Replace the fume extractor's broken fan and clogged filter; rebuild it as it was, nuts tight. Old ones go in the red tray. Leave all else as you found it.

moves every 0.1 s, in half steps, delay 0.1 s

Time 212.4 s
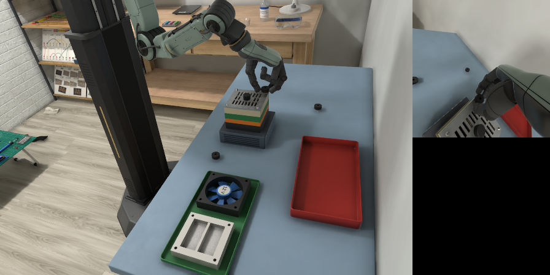C536 R533616467500600500599500489025t520534648i530578650m507578649r486552567e443589519

R501500502498566501500i501501500m501502500r500497508
R501500502497566499500t500499500r500498507
R501502502498564501500r500499505
R501500502498564501500
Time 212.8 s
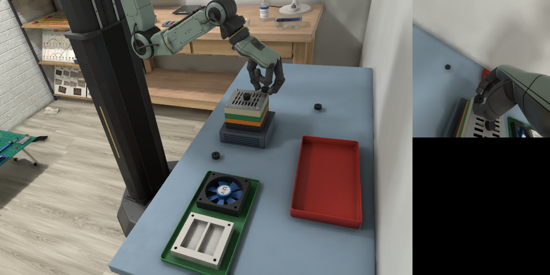C536 R533616467500600500581500441027t520533648i531579650m508580650r486548576e439590524

R500500500500566500500r500500502
R502500499500568500500
R503500501498570501500
R501500502499572503500i500499500m500499500
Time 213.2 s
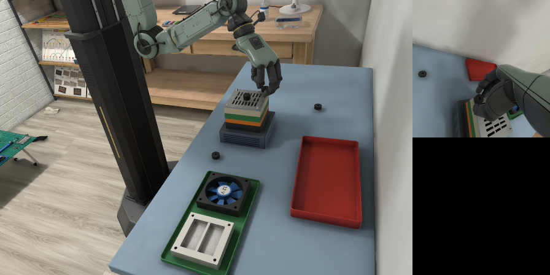C536 R533616467501600501542500409028t520533648i531580650m508580650r486548579e442590524

R501500502499564503500t500503501i500496500m500496500
R503500501499552503500m500496500
R501500502501532502500t500504500i500495500m500496500
Rt500505500m500496500
